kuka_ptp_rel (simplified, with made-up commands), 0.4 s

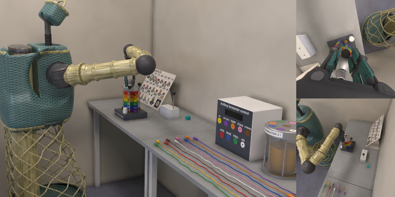R joints 105 48 89 126 -76 -92 -155, 565 -121 252, 0 0 -100, -80 60 0, 30. Torso joints 571. Base. Camera -618 -2487 780, 48 85 -23, 87 -49 2

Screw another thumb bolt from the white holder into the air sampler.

PTP_REL {A1 -0.03, A2 -0.02, A3 -0.03, A4 -0.05, A5 -0.05, A6 0.06, A7 -0.27}
GRIP(14.6)
